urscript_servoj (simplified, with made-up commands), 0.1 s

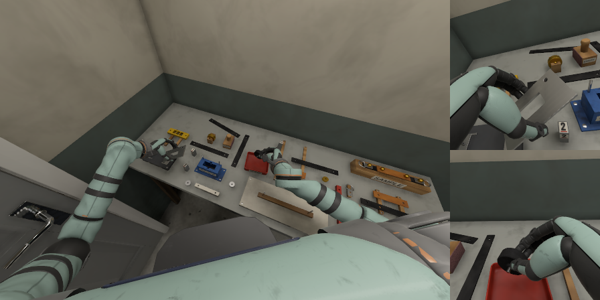R joints -4 45 -32 128 6 -77 147, 397 -249 104, 59 42 -69, 59 -81 1, 10, tips 13 28 104, 18 50 105, 5 51 105. L joints 20 27 -18 100 70 -75 44, 473 125 112, -12 -48 -87, -97 24 0, 51, tips 13 -8 105, 17 -71 105, 3 -71 105. Torso joints 372. Base. Head -12 53. Camera 75 -17 644, 57 -12 -81, -20 -98 0
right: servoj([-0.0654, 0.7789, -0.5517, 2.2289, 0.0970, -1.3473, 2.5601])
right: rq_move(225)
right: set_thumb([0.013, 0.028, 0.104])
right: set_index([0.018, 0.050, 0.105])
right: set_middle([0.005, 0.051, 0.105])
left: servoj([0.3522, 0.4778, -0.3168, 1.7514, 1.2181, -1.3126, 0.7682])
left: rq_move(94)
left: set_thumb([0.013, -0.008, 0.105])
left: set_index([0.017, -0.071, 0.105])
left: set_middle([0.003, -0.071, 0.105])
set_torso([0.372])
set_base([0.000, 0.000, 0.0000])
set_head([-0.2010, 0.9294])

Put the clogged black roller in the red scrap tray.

right: servoj([-0.1114, 0.7587, -0.5583, 2.1597, -0.0448, -1.2146, 2.6226])
right: rq_move(255)
right: set_thumb([0.018, 0.064, 0.083])
right: set_index([0.016, 0.024, 0.091])
right: set_middle([0.004, 0.038, 0.098])
left: servoj([0.3527, 0.4771, -0.3173, 1.7484, 1.2174, -1.3110, 0.7662])
left: rq_move(142)
left: set_thumb([0.013, -0.027, 0.103])
left: set_index([0.018, -0.059, 0.104])
left: set_middle([0.004, -0.063, 0.104])
set_base([0.000, 0.000, -0.0001])
